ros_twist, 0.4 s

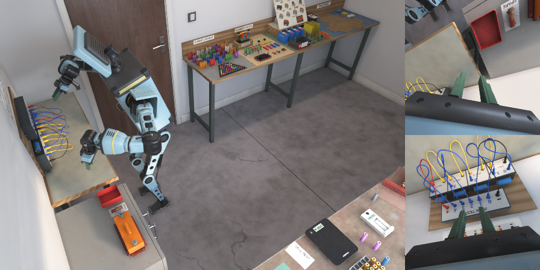R 446 -194 347, 72 -4 -69, 7 100 0, 30. L 413 375 231, 20 -16 -97, 61 80 -1, 30. Base. Camera 435 1616 1432, -37 -63 -68, -85 52 -2

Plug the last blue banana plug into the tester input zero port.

right_twist: {linear: {x: -0.002, y: -0.001, z: 0.001}, angular: {x: 0.00, y: 0.00, z: 0.00}}
right_gripper: {position: 0.030}
left_twist: {linear: {x: 0.000, y: 0.000, z: 0.000}, angular: {x: 0.00, y: 0.00, z: 0.00}}
left_gripper: {position: 0.030}
cmd_vel: {linear: {x: 0.000, y: 0.000}, angular: {z: 0.000}}
